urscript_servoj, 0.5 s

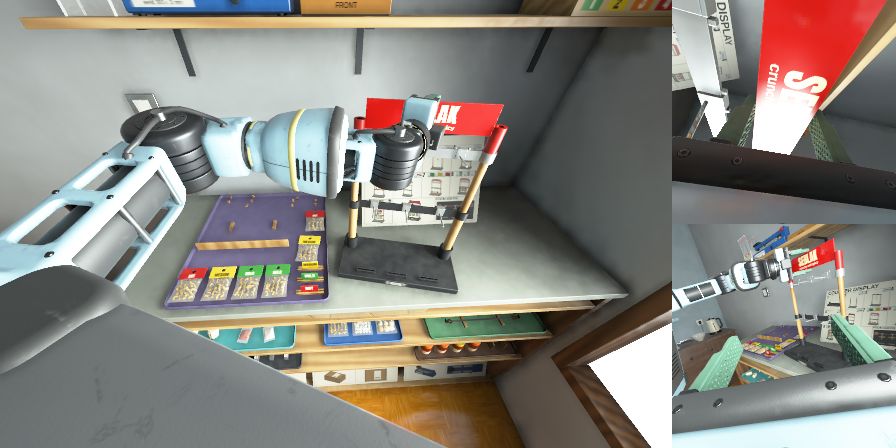R joints -4 46 29 109 146 -69 106, 362 -366 294, 40 90 18, 91 -40 -1, 101. L joints 108 23 -95 98 5 -65 3, 649 32 419, 99 -16 0, 0 0 100, 59. Torso joints 503. Base. Head 21 42. Camera 111 29 584, 69 26 -67, 35 -94 0
servoj([-0.0744, 0.8107, 0.5057, 1.8975, 2.5466, -1.2031, 1.8472]) # right
rq_move(21) # right
servoj([1.8935, 0.4006, -1.6566, 1.7102, 0.0917, -1.1378, 0.0550]) # left
rq_move(118) # left
set_torso([0.503])
set_base([0.000, 0.000, 0.0000])
set_head([0.3618, 0.7339])

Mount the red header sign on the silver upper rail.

servoj([-0.0744, 0.8101, 0.5022, 1.8947, 2.5452, -1.2038, 1.8460]) # right
servoj([1.8992, 0.4040, -1.6685, 1.7128, 0.1003, -1.1304, 0.0629]) # left
rq_move(140) # left
set_base([0.000, 0.000, -0.0001])
